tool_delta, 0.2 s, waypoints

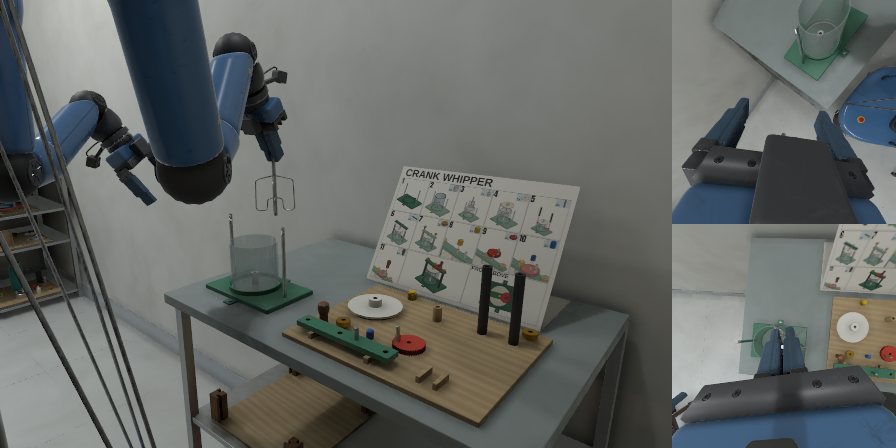R -131 130 1034, 23 86 45, 89 -1 -45, 7. L -413 219 1121, 55 81 19, -20 35 -92, 94. Base. Camera 453, 0 27 96, 100 0 0

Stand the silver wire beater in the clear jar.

R488457516507500491493 L500500500 B500500500
